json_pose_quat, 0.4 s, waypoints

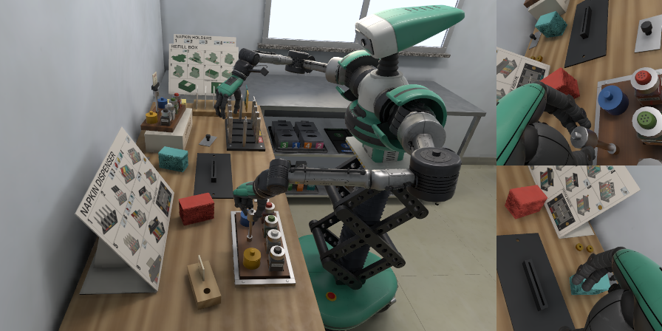R 558 -135 233, 1 0 -100, 76 65 1, 51, tips 15 13 124, 24 80 125, 6 80 125, -10 40 66, -22 39 59. L 502 333 128, 0 1 -100, -50 87 1, 18, tips 15 -30 124, 24 -63 125, 6 -63 125, -10 -42 57, -22 -42 51. Base. Camera 611 1064 751, -10 -84 -53, -99 8 7
{"right": {"position": [0.558, -0.135, 0.233], "rotation": [0.002, 0.418, 0.908, 0.002], "gripper": 0.051, "thumb": [0.015, 0.013, 0.124], "index": [0.024, 0.080, 0.125], "middle": [0.006, 0.080, 0.125], "ring": [-0.010, 0.040, 0.066], "little": [-0.022, 0.039, 0.059]}, "left": {"position": [0.502, 0.333, 0.128], "rotation": [0.002, -0.257, 0.966, 0.004], "gripper": 0.018, "thumb": [0.015, -0.030, 0.124], "index": [0.024, -0.063, 0.125], "middle": [0.006, -0.063, 0.125], "ring": [-0.010, -0.042, 0.057], "little": [-0.022, -0.042, 0.051]}, "base": [0.000, 0.000, 0.000]}

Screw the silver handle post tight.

{"left": {"position": [0.501, 0.332, 0.129], "rotation": [-0.002, 0.181, 0.983, 0.000], "gripper": 0.003, "thumb": [0.016, -0.046, 0.119], "index": [0.022, -0.054, 0.122], "middle": [0.006, -0.056, 0.122], "ring": [-0.011, -0.043, 0.056]}}
